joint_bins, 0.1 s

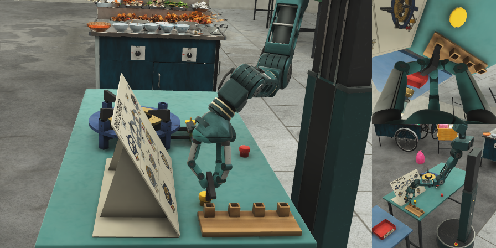R joints -49 26 78 -28 -72 -112, 454 381 106, 6 28 -96, -98 21 0, 7, tips 0 -19 153, 7 4 149, -7 4 149. Torso joints 776. Base. Camera 848 1333 614, -30 -89 -34, -95 30 5

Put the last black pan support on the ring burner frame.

137 122 143 134 122 120 0 128 128 128 128 128 128 127 127 128 128 128 128 128
